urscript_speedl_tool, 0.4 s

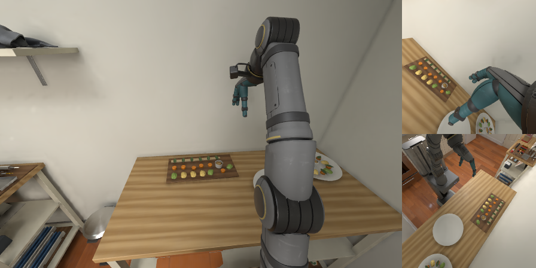R 127 175 449, 0 100 0, -9 0 100, 81, tips 13 -10 103, 18 89 104, 3 90 105. Base. Camera 689, 0 52 85, 100 0 0

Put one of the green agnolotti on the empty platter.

speedl(in_tool([0.000, -0.001, 0.000, 0.00, 0.00, 0.00]), a=5)
rq_move(0)
set_thumb([0.000, 0.000, 0.000])
set_index([0.000, 0.000, 0.000])
set_middle([0.000, 0.000, 0.000])
set_base([0.028, 0.036, -0.012])
